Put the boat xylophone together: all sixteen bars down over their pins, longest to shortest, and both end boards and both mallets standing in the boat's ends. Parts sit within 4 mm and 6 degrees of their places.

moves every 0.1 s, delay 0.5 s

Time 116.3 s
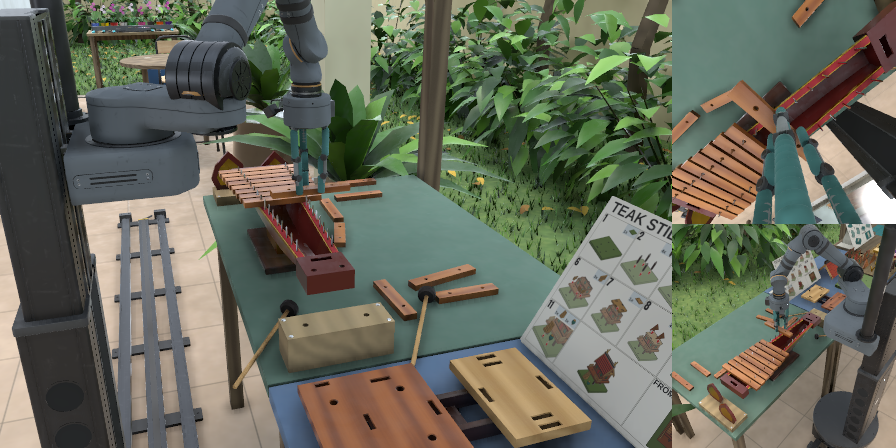C522 R477606574500600500532500405040e469487537

R500502500
hold
hold
R499505498
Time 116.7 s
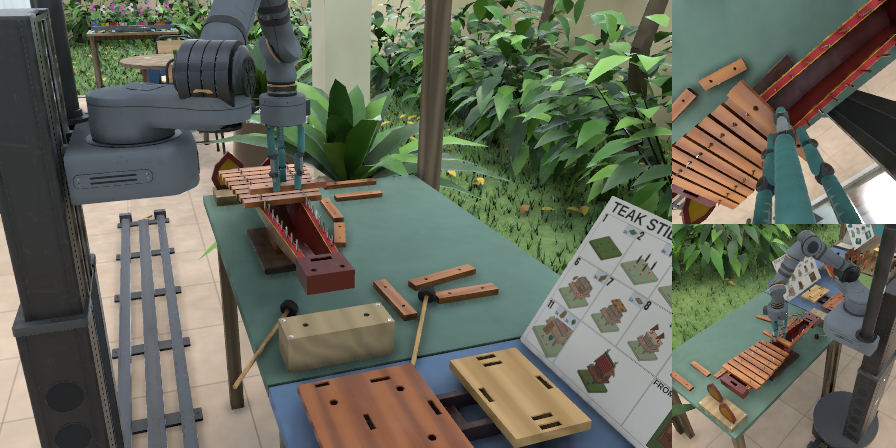C522 R470609580500600499533499405040e464489544

R498509497
R498512497500501500500
R499512499
R500512500
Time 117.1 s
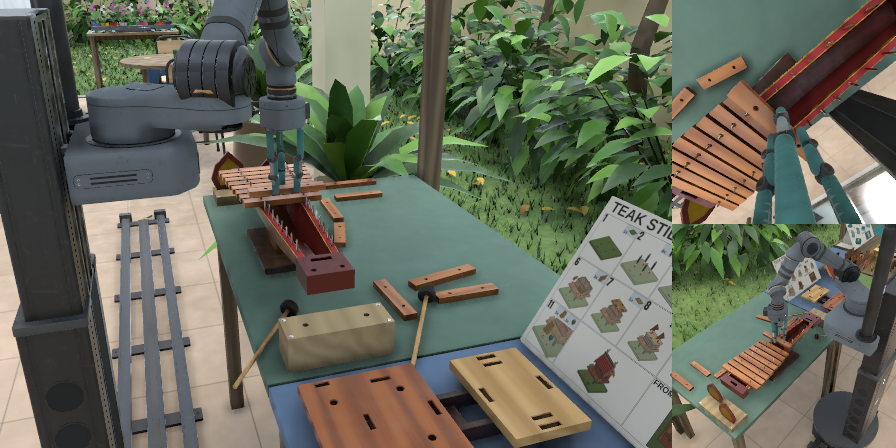C522 R470610580500600500533500405040e464490544

R501510500
hold
R500501500
hold
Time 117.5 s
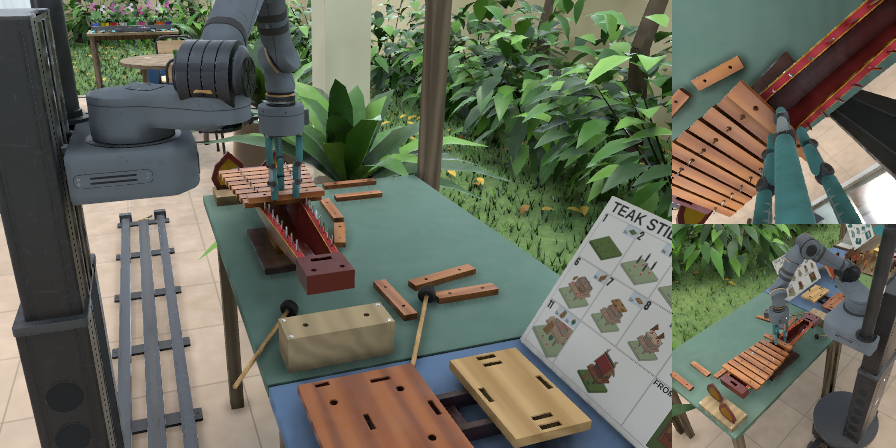C522 R469615579500600500532500405040e464492546

hold
R500500500500500501510
R500500500500500501508
hold
